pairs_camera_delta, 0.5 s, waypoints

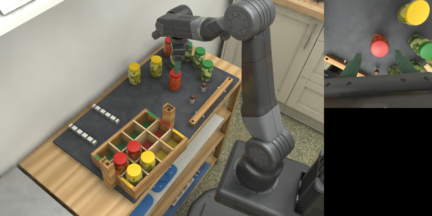R 57 -180 1330, -3 65 76, -7 -76 65, 72. Base. Camera 1056, 3 -64 -77

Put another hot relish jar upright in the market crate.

position x=+2 y=-3 z=+5 rotation rx=+0.4 ry=+0.1 rz=-0.1 | base forward=+0 left=+0 turn_left=+0.0
